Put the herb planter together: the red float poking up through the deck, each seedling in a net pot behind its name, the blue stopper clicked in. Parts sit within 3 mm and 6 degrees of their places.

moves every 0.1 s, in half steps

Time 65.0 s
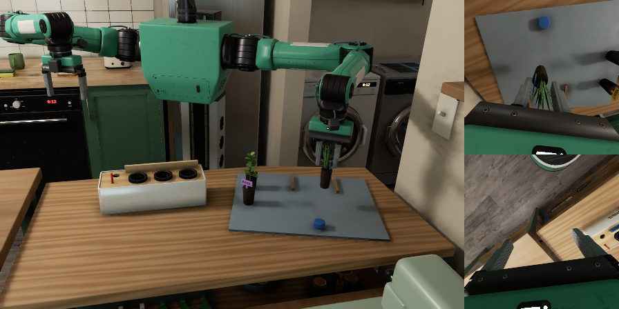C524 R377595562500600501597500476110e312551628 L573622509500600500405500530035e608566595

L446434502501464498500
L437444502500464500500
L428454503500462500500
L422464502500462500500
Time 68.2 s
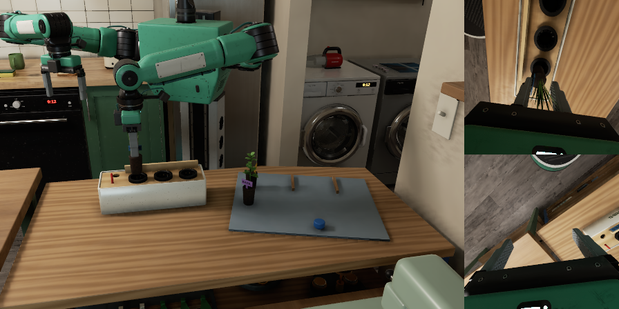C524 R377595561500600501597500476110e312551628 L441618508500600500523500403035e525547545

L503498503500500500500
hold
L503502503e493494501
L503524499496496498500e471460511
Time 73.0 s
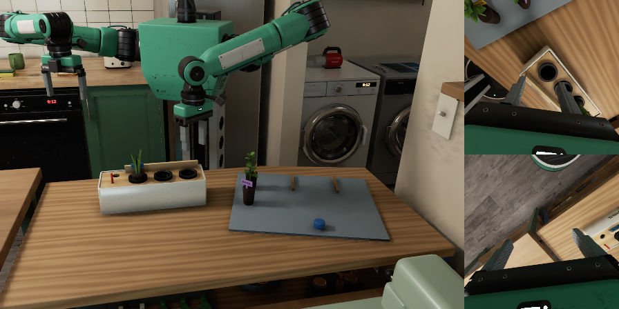C524 R377595562500600501597500476110e312551628 L482617521499600498436498424058e561533559

L551496519500538500500
L551496519502538501500
L551496519503538499500e548526520
L551498519501538498500e551536519
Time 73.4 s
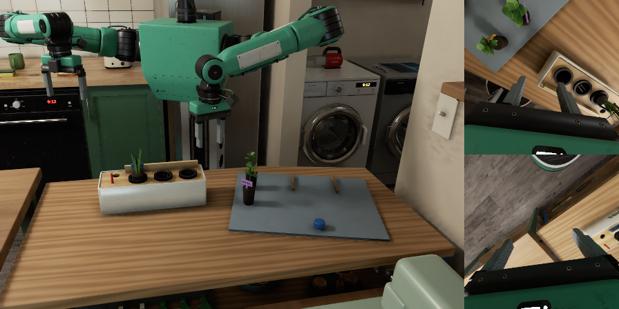C524 R377595562500600501597500476110e312551628 L493617525499600499416498446058e573537565

L551498519501538498500e549532522
L553498520501540498500
L551498519501540498500
L551498519500538500500
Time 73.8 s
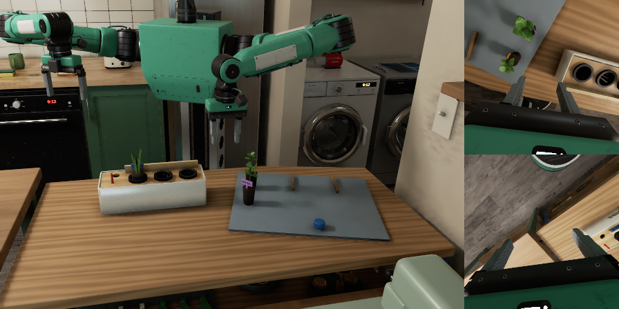C524 R377595561500600501597500476110e312551628 L505617528499600500404499473058e584543571

L551500519500538500500
L551502519501538498500
L551504519501540498500
L551508519501540498500
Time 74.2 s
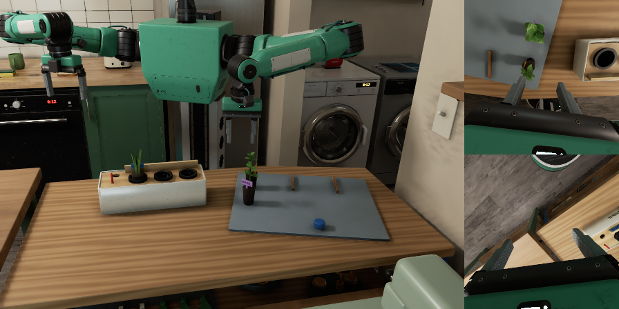C524 R377595561500600501597500476110e312551628 L516618532499600500400499503058e594548578

L547512517501536498500
L539524516500530500500
L530532511500522500500e519532515
L516522507e510522507
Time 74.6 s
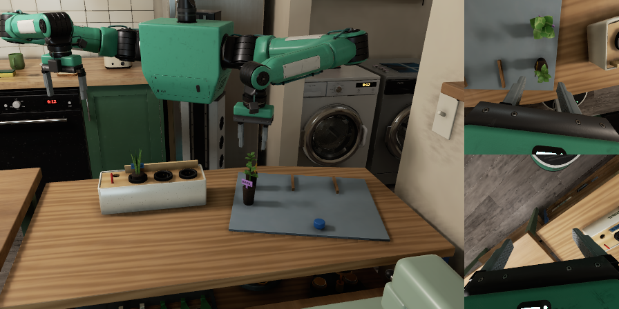C524 R377595561500600501597500476110e312551628 L524624535500600501403500523058e600555585

hold
L497498501498500499500
hold
L498498504
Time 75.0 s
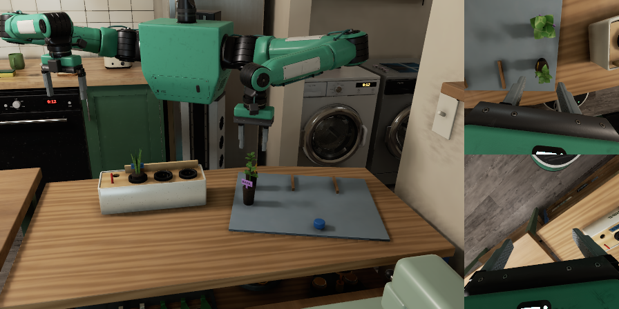C524 R377595561500600501597500476110e312551628 L524624535500600500403500523058e601556585

L501502503500500500506
L497522501
L494546499
L496562500
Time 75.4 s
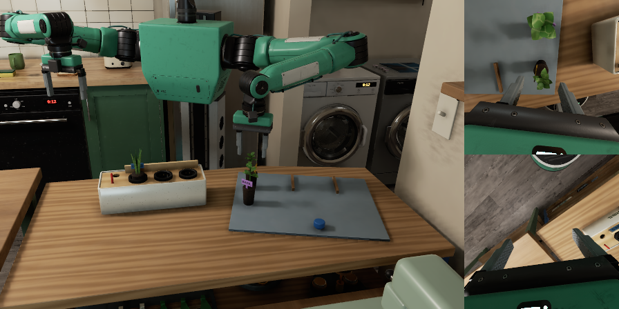C524 R377595561500600501597500476110e312551628 L523631534500600500403500523064e600557584

L497568501
L497558501
L499540502
L499520502
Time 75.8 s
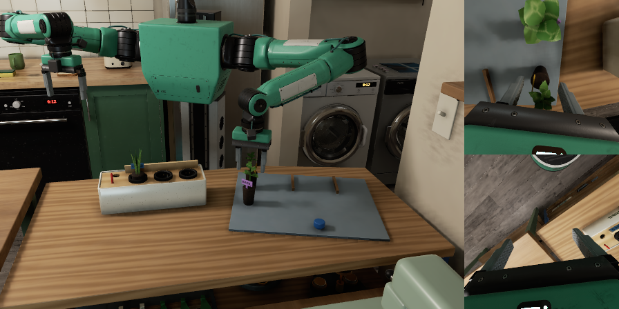C524 R377595561500600501597500476110e312551628 L523643534500600500403500523064e599560581

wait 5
L499498502
hold
hold
L499498502500500500474
hold
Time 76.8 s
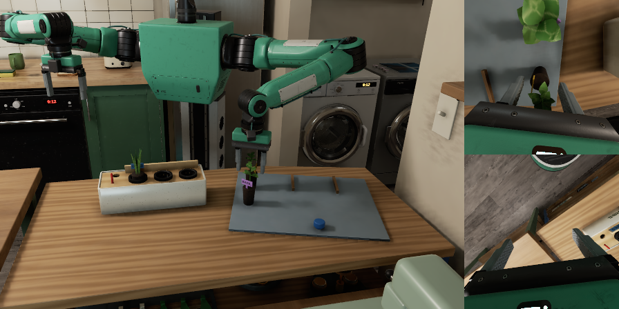C524 R377595561500600501597500476110e312551628 L523643534500600500403500523060e598561581

hold
hold
hold
hold
L499498502500500500497
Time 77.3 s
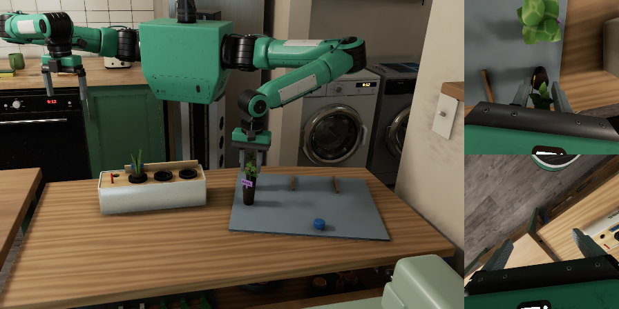C524 R377595561500600501597500476110e312551628 L523643534500600500403500523038e598561580

L499498502500500500496
L501498503500500500509
L501498503500500500497
L499494502
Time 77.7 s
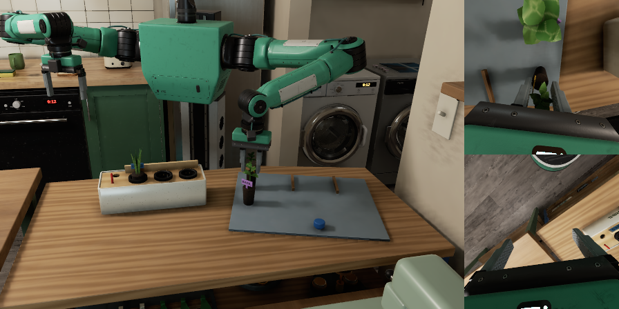C524 R377595561500600501597500476110e312551628 L523643534500600500403500523035e598561581

L497470501
L494446499500498500500
L487442499500484500500
L481450498500470500500
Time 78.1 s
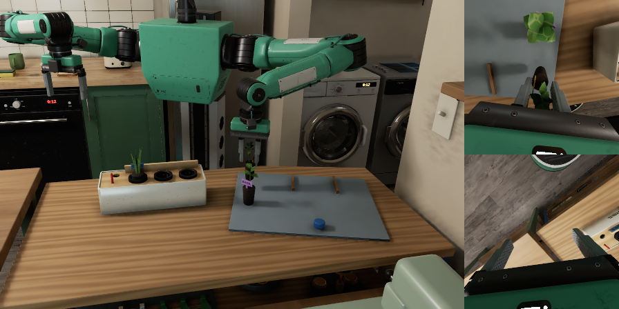C524 R377595562500600501597500476110e312551628 L521633534500600500401500515034e598559581

L475456493500464500500
L471462491500462500500
L467464491500462500500
L465468491500462500500
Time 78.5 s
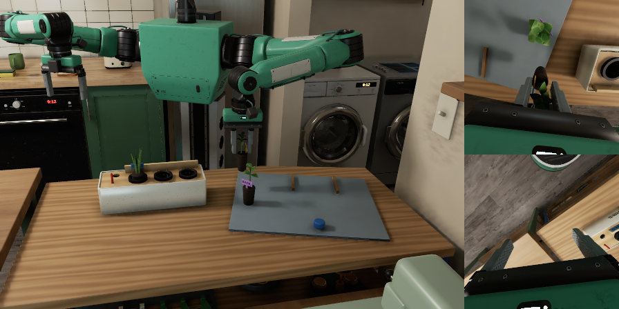C524 R377595561500600501597500476110e312551628 L514625531500600500401500486034e595555577

L461470489500462500500e464474468
L459472488500462500500e465470471
L458476490498464499500
L458478490498464499500
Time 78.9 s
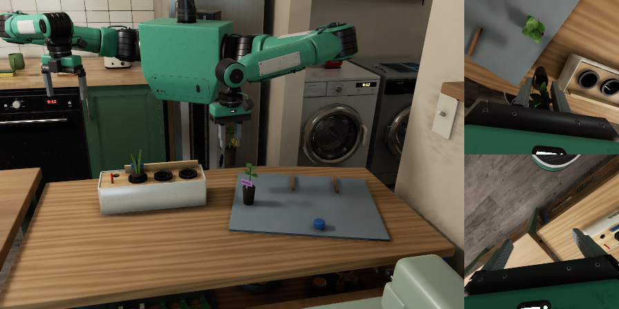C524 R377595561500600501597500476110e312551628 L506620528500600500409500459034e587549571

L459478488500462500500
L459480488499462502500
L457482487499462502500
L457484487500462500500
